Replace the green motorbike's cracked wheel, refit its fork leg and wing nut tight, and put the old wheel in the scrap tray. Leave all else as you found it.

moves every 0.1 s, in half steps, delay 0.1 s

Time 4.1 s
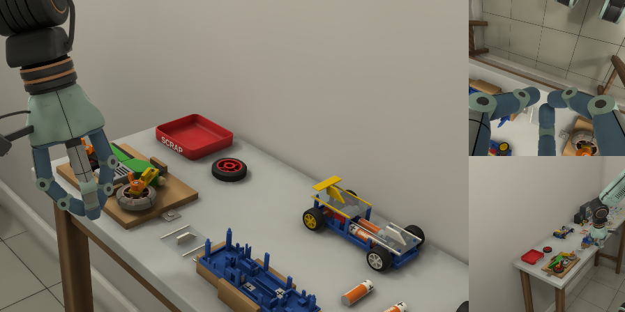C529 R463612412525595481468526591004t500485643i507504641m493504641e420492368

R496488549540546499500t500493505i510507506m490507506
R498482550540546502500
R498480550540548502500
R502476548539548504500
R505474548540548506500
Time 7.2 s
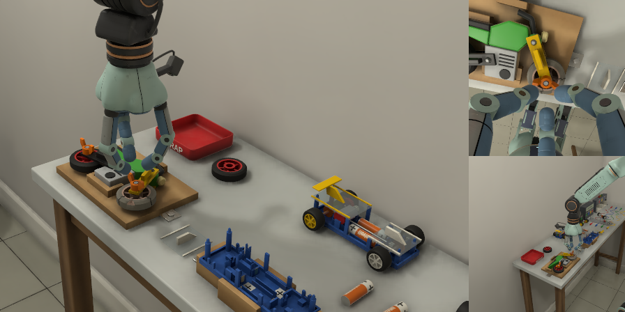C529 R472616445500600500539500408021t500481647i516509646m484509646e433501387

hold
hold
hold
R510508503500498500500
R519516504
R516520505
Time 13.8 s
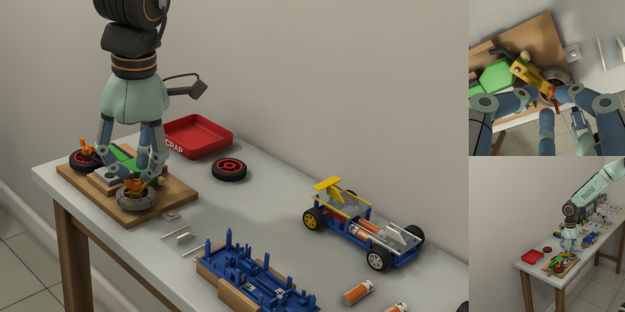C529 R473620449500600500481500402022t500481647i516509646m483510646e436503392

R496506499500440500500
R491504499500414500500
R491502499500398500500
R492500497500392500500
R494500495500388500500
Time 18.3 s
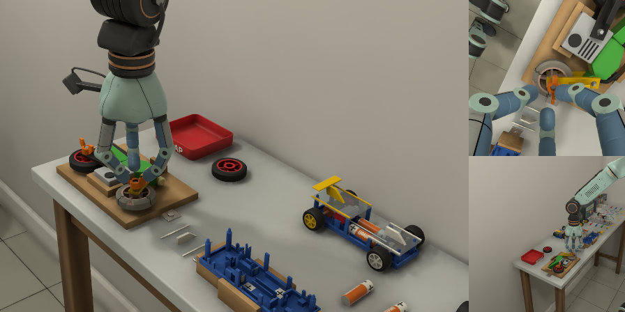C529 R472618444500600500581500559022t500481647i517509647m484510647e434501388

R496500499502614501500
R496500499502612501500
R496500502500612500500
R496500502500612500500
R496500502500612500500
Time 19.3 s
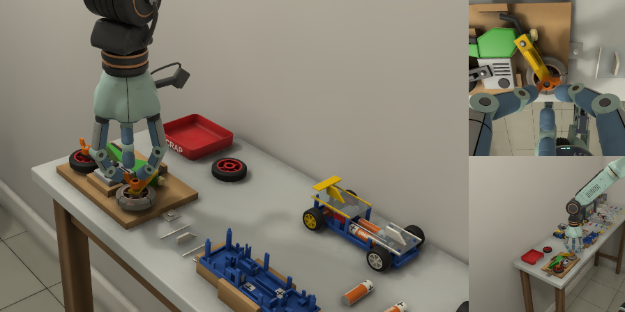C529 R470618445500600500509500400022t500481647i517509647m484510647e434501388

R499512502500530500500
R499504502500510500500
R500500500
hold
R500502500500496500500
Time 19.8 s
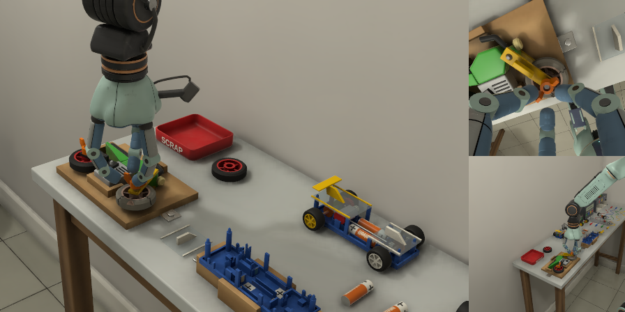C529 R470620446500600500481500402022t500481647i516509647m484510647e434502389

R501504498500472500500
R504506495500444500500
R505504494501416498500
R505500494501398498500
R506500495500392500500
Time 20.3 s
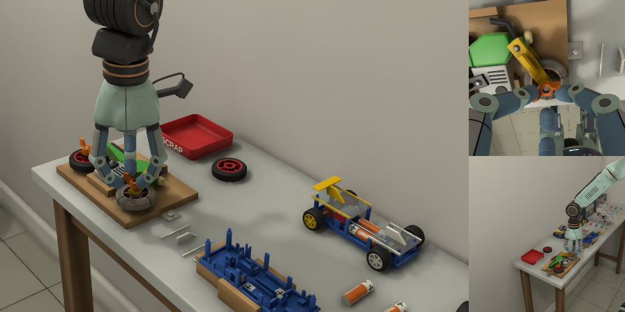C529 R470621445500600500520500402022t500481647i516510647m484510647e435502389

R508500496498390499500i500500499
R508500499498388499500
R509500501500388500500
R509500501500388500500t500501499
R508500503500388500500
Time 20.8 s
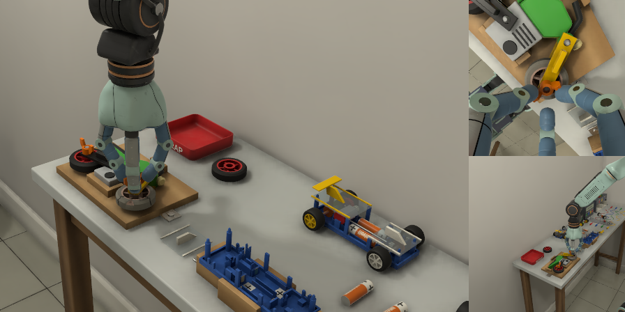C529 R472621444500600500594500467022t500480647i516510646m484510647e435502389

R506500505500388500500
R507498507500388500500
R505498506501390498500i501499500
R503500507501390498500t500501500
R501500508498388499500
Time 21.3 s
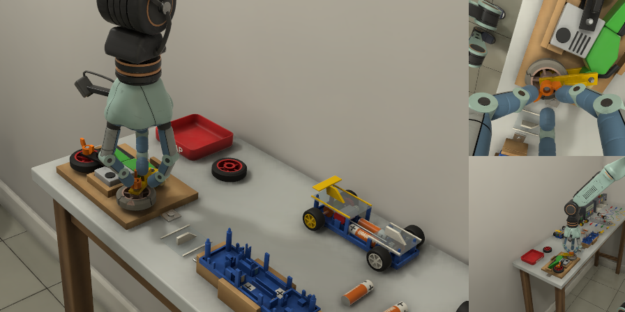C529 R474621446500600500576500565022t500481646i516510646m484510647e436503390

R500500510498388499500
R496500509500390500500
R494500508500388500500i501499501
R493500507500388500500
R492500504500390500500
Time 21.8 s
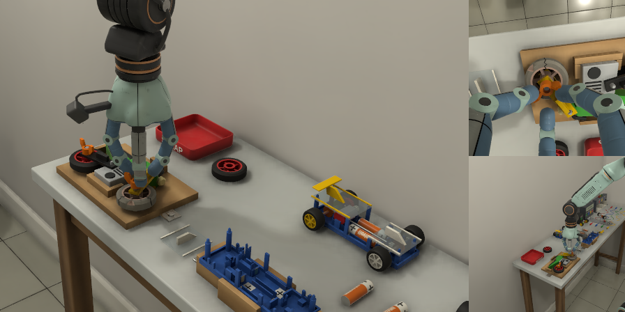C529 R474621448500600500480500598022t500481646i516510646m484510647e436504392

R492500504501388498500i500499500
R492500501501388498500
R491500499498390499500
R491500499498388499500
R492500497500390500500
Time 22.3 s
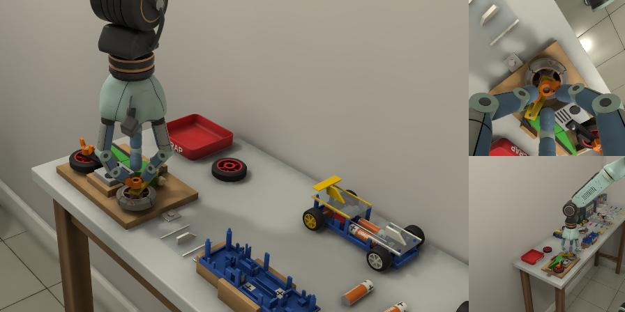C529 R472621449500600500405500532022t500481646i516509647m484510647e436503392

R494498495500392500500
R495500494500406500500
R495500496500432500500
R500496500500488500500
R503494502500544500500
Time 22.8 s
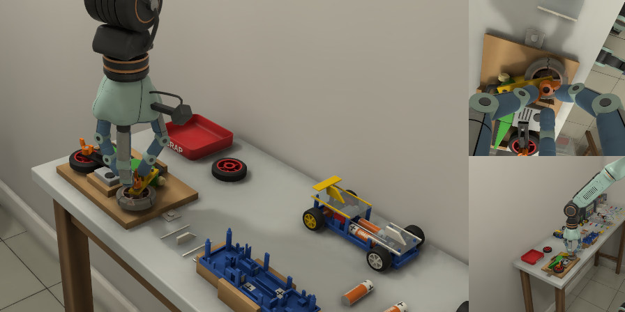C529 R470621447500600500415500447022t500481647i517509647m484510647e435503391

R504492505500582500500
R505490506500602500500i500501499
R508488503500612500500t500499500
R509490501500612500500i500501500
R508494503500614500500
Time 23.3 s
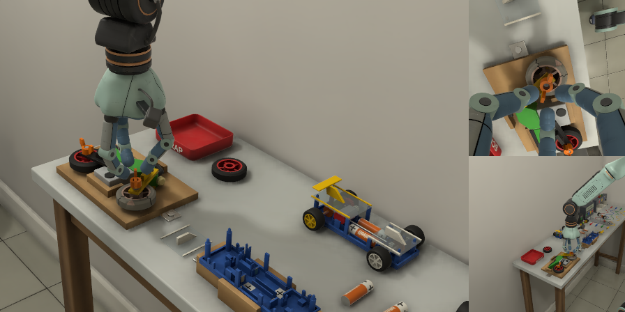C529 R471618448500600500402500517022t500481646i516509646m484510647e435502390

R506498502502614501500
R506500499502612501500
R504500498500614500500
R504500498499612502500
R504500498500612500500
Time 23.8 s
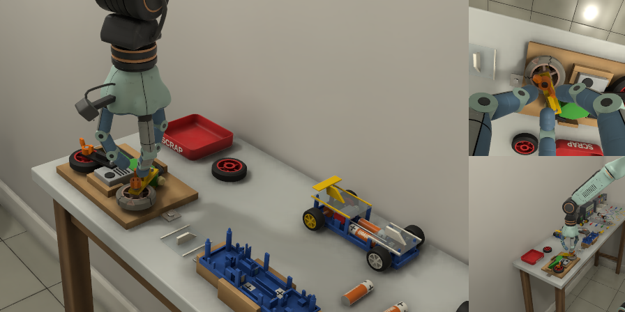C529 R473617449500600500468500595023t500481646i517510647m484510647e435502390

R504500498500612500500
R501500498502612501500
R502500497502614501500
R502500497500612500500
R502500497500612500500
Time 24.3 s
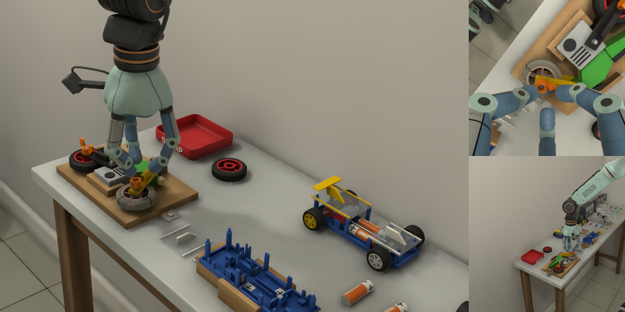C529 R474617448500600500567500574023t500481646i517510647m484510647e435503390

R502500497502612501500
R502500497502612501500
R502500497499612502500
R501500496499612502500
R501500496500614500500
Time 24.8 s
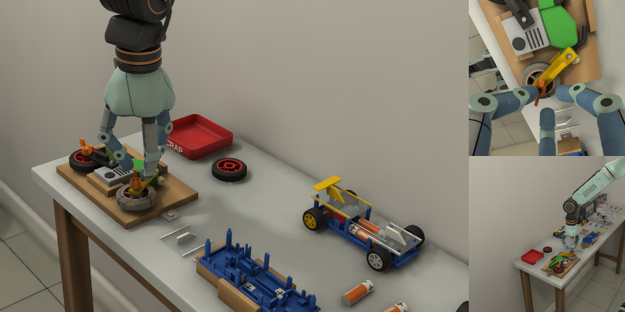C529 R474617447500600500598500479023t500481646i517510647m484510647e435503390

R501500496500614500500
R501500496500612500500
R499500494500612500500
R496502492500606500500
R497510493500586500500
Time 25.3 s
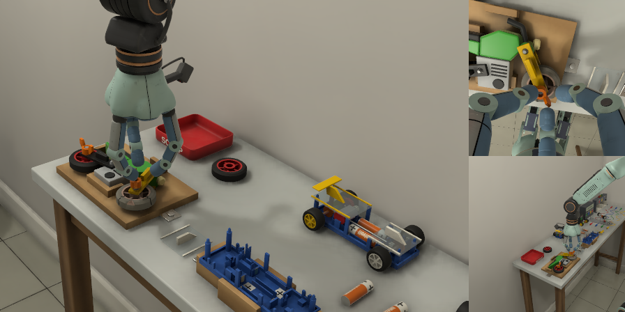C529 R474617446500600500529500404023t500481646i517510647m484510647e435502389

R498516496500560500500
R498512499500532500500
hold
hold
R502502501500470500500
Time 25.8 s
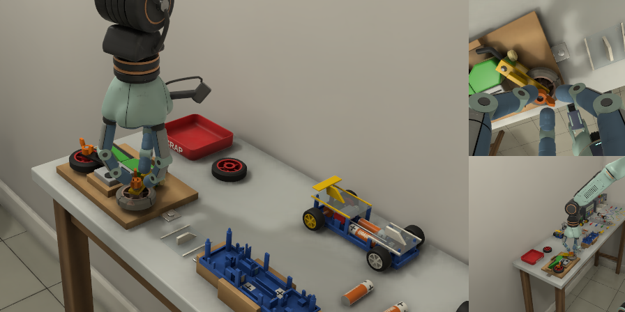C529 R474620445500600500481500402023t500481646i517510647m484510647e436502390

R503506502500440500500
R504504505500414500500
R503500510500396500500
R500500510500388500500m500499499
R499500509501386498500t500501500
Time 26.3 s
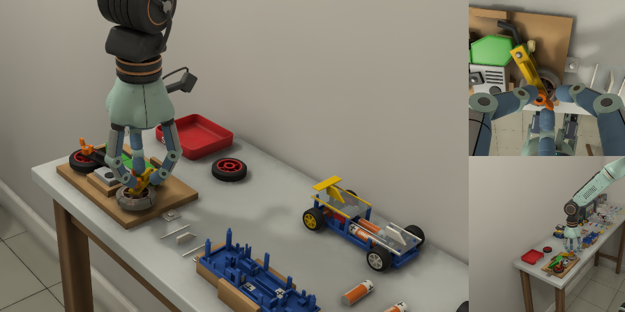C529 R474620446500600500540500408023t500481646i517510647m484510647e436503391

R497500508501388498500
R494500508500388500500
R493500507498386499500
R492500504498386499500
R490500503500388500500
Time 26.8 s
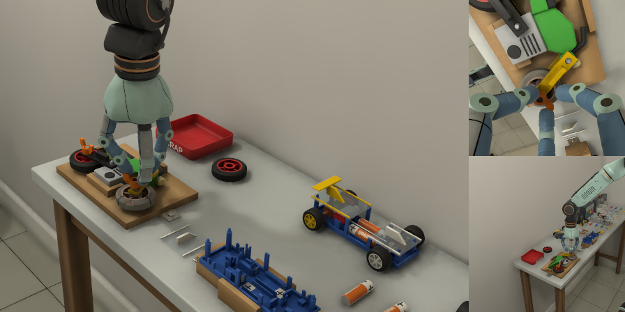C529 R473620448500600500600500491022t500481646i517510647m483509646e436503392

R492500501500388500500
R493500500500388500500t500499501
R492500497500386500500
R494500495500388500500
R492500494500388500500
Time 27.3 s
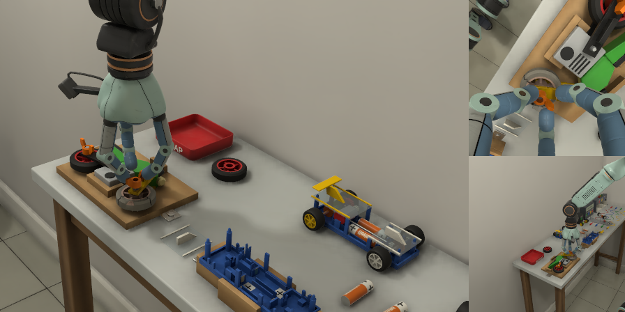C529 R471620448500600500556500583022t500481647i517510647m483509646e435503391

R493500493500386500500
R496500492498386499500
R499500492500388497500m501500500
R500500493500388500500t500500499
R501500491500386500500
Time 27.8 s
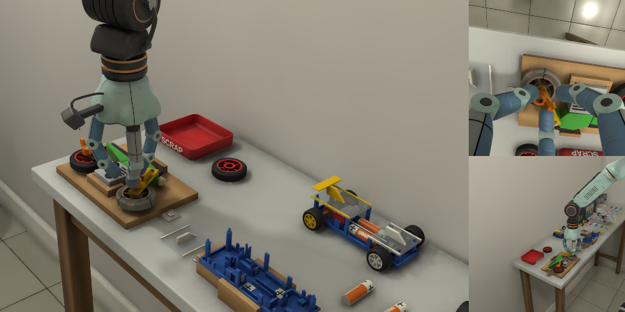C529 R470620446500600500455500589023t500481647i517510647m483509646e434502390

R504500491500386500500
R506500492500386500500
R506500495498392499500
R505500496500416497500
R504500498500446500500
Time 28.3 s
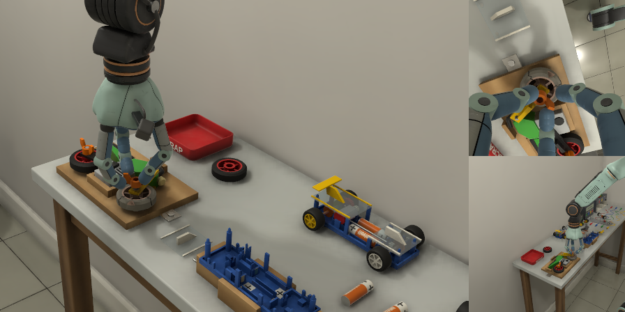C529 R471620444500600500400500506022t500481646i517510647m484509646e434502389

R503500502500494500500
R504502508500534500500
R503504510500552500500
R503508510500552500500
R503512507500534500500
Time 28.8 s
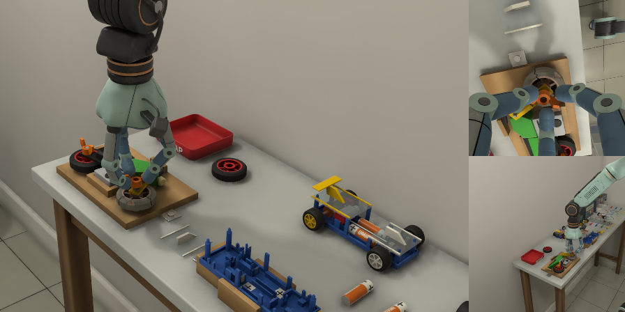C529 R472621445500600500400500506022t500481646i517510647m484509646e435502390

R502514501
hold
hold
hold
Rt500504500i496497500m504498500
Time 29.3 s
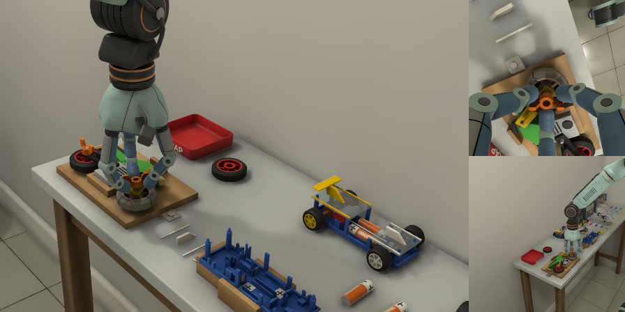C529 R472623446500600500402500520022t500481646i517510647m484509646e436503391

hold
Rt500504500i495497500m504498500
Rt500504500i495497500m501500500
Rt500499500i495497499
Ri494497499m500500499
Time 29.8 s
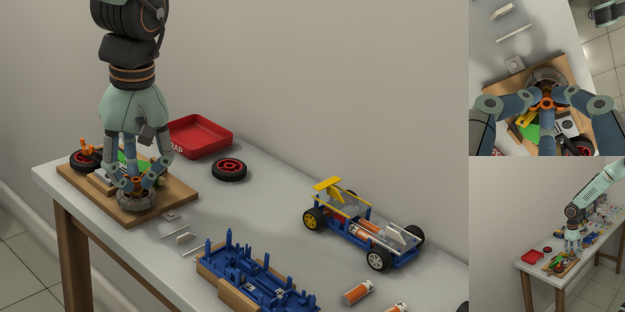C529 R472623446500600500402500520014t500485647i512507647m486509647e436503391

Rt500502500i497499499m502498499
Rt500506498i494497496m507496497
Rt500508496i491495494m510494495
Rt500506497i493496496m509495496
Rt500504499i495497498m507496497
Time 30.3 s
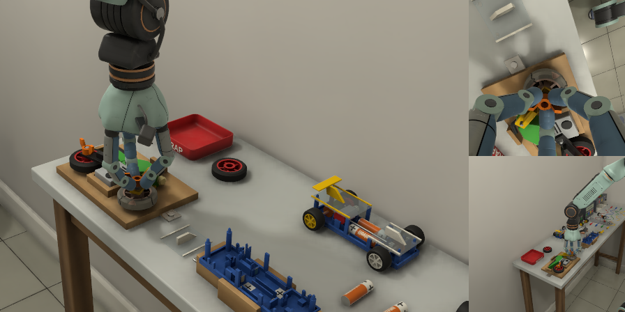C529 R472623446500600500402500520011t500486646i509505646m487508647e436503391

Rt500504499
Rt500505498
hold
hold
R500500500500486500500
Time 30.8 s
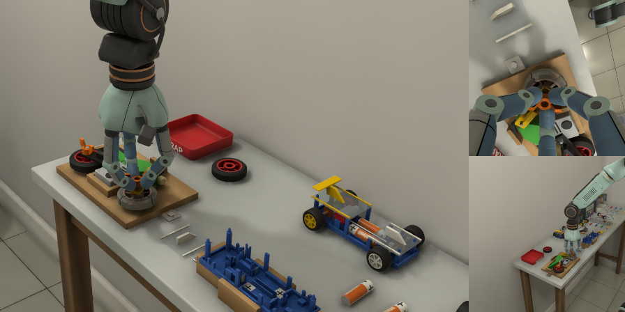C529 R472623446500600500402500520011t500486647i510505647m487508647e436503391

R500498500500474500500
R500494500500470500500
R500492500500474500500
R500490500500482500500
R500488500500490500500
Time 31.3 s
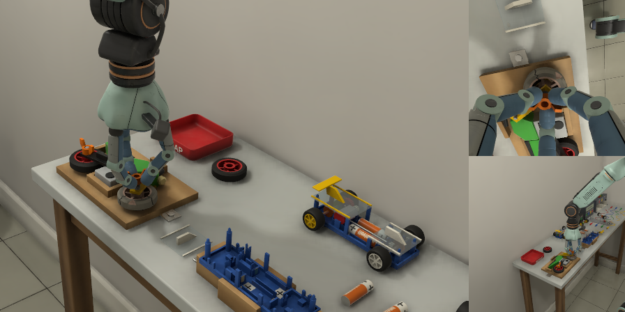C529 R472622446500600500400500499011t500486647i510505647m487508647e436503391

hold
hold
hold
R511484498
R529470494500502500500
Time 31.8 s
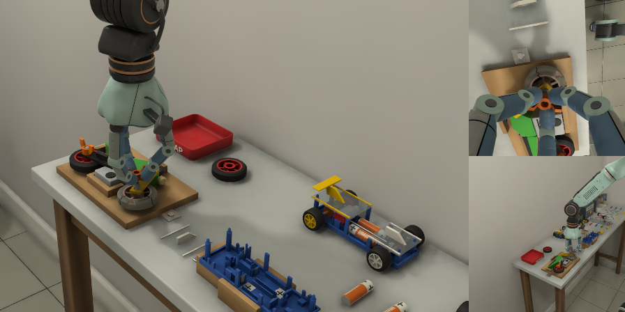C529 R472620446500600500400500496011t500486647i510505647m487508647e435503390

R559478486500506500500
R586494480500510500500
R598500480500512500500
R598502480500512500500
R600506478501512498500i495498498
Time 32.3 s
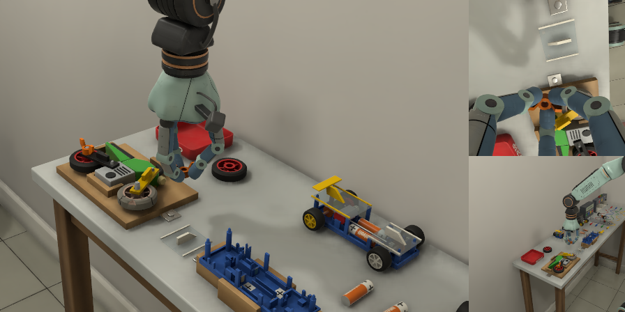C529 R492616442499600500400499504011t500486647i510505647m487508647e441505390

R594514479501512498500i494498497m507495496
R577540482498508499500t500506497i493497496m508494496
R553564489498506499500m509494495
R528566495t500507497i493496496
R508554499
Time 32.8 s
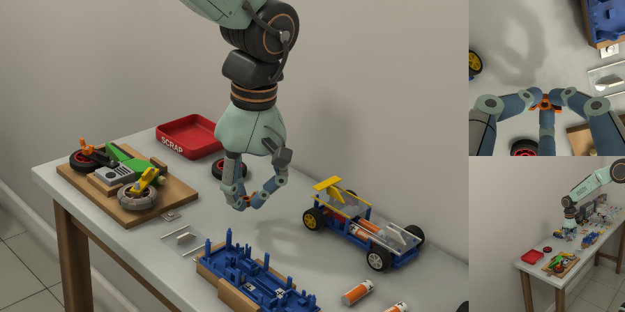C529 R512626438499600500401499512011t500486646i509505646m487508647e454515394

R498538499t500506498i494497497m508495496
R498526499501500498500t500505498i496498498m507496497
R500514500
hold
Ri494497497m507495496
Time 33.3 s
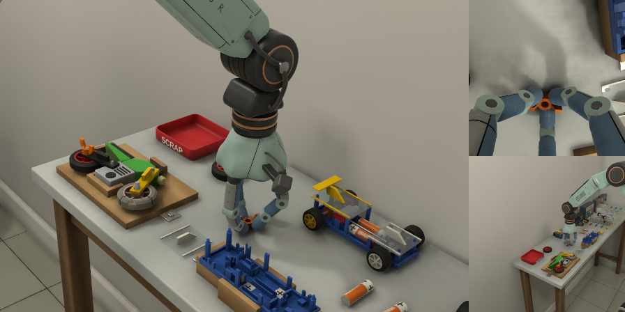C529 R513634438500600500401500512011t500486647i509506646m487508647e458518396

Rt500506497m508494495
Rt500505498i495497498m507495497
Rt500502499i498499499m502499499
Rt500499500i501501500m499501500
Rt500497500i503502500m497502500
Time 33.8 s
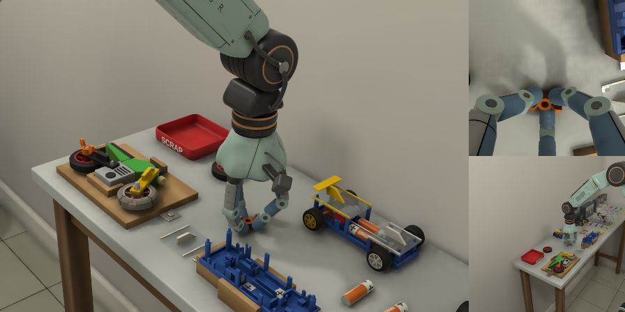C529 R513634438500600500401500512011t500486647i509506646m486508647e458518396

Rt500495500i505503500m496502500
Rt500493500i509505500m494503500
Rt500493500i509505500
Rt500494501i508504501m495502501
R500496500
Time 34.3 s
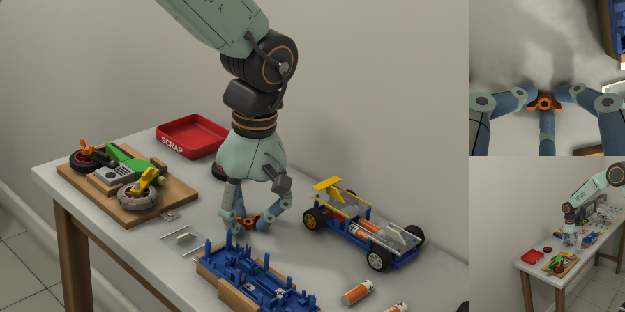C529 R513634438500600500401500512026t500479646i518510646m481511646e458519396

R500474500t500501500i499500500m501499500
R498448503t500506498i493496497m507496497
R484426508500502500500t500508497i490494496m509495496
R465418514500506500500t500501500i499500500m501500500
R437440529500510500500t500501500i499499500m502499500
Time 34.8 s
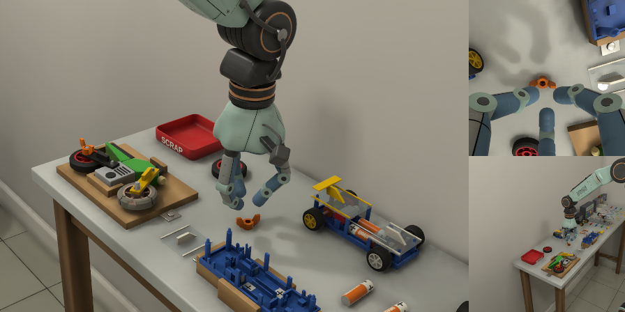C529 R510622439500600500401500513016t500483645i513508644m486508644e454514394

R415472540499512502500t500497502i504503503m496502503
R404490544499514502500i503502502
R401498545500516500500
R401502545502516501500m499501500
R408508542500514503500
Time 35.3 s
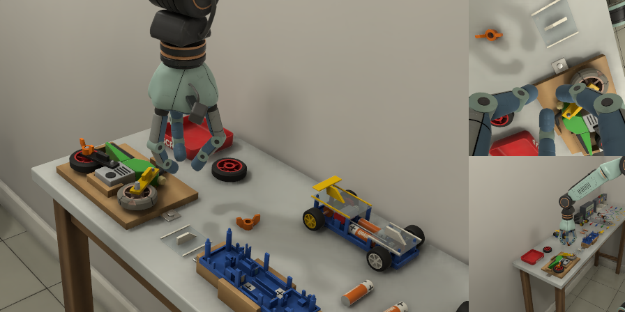C529 R486616449501600500403501526024t500480647i517510646m483510647e441506393

R436524528500510503500
R467538515
R488538506500502500500
R496528502
R498516499
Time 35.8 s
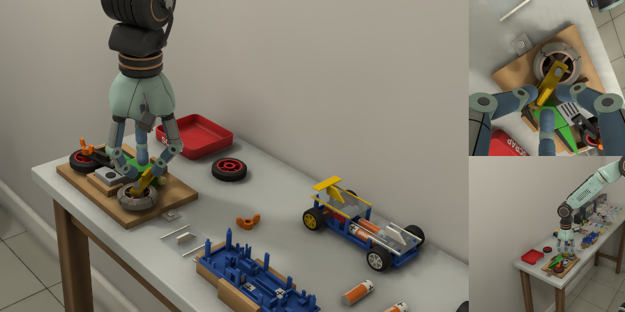C529 R474623455500600500405501532024t500480647i517510646m482510646e438506396

R501506498
hold
hold
Rt500505500i496497500m504497500
hold
Rt500505500i496497500m504497500
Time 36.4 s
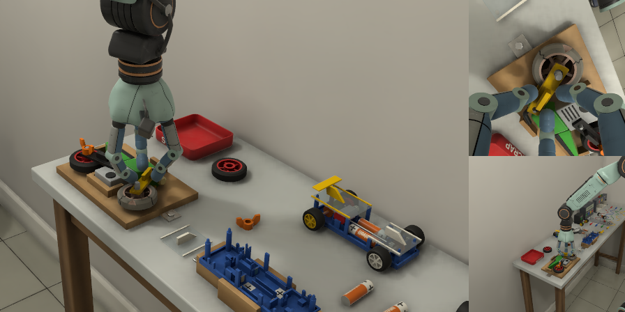C529 R474624455500600500405500532022t500481647i517510647m483510647e439507397

Rt500505500i495498500m504497500
Rt500505500i495498500m505497500
Rt500500499i500500499m505497500
Rt500499499i502500499m506496499
R500502500m506495498
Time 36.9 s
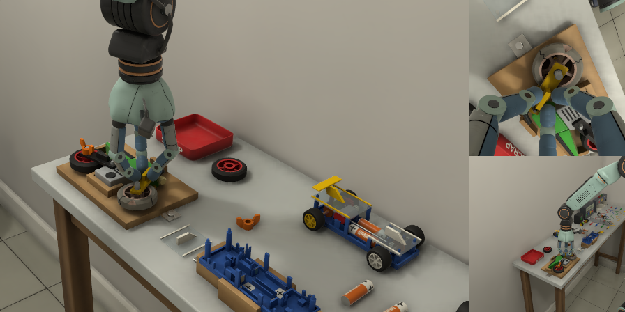C529 R474624455500600500405500532012t500486647i511508647m488508648e438507397

Rm506495499
Rt500501500i499499500m503496498
Rt500505498i495497498m506494496
Rt500508496i491495495m510492492
Rt500509495i490494494m510491492
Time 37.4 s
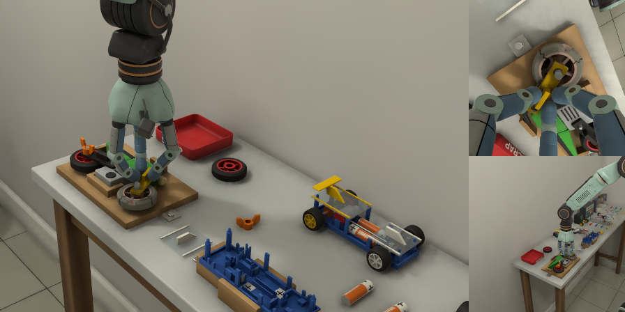C529 R474624455500600500405500532010t500485647i512507646m493507647e438507397

Rt500508496
Ri494496497m508490494
hold
hold
R500490500
R503476500
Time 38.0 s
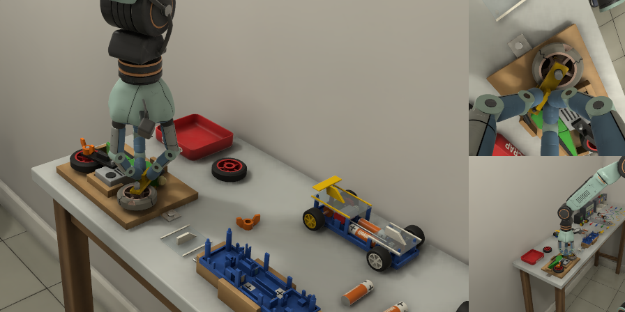C529 R474625455500600500405500532005t500487645i508505644m496508646e439507397

R503460500
R511452498
R545460493
R579476486
R600496481
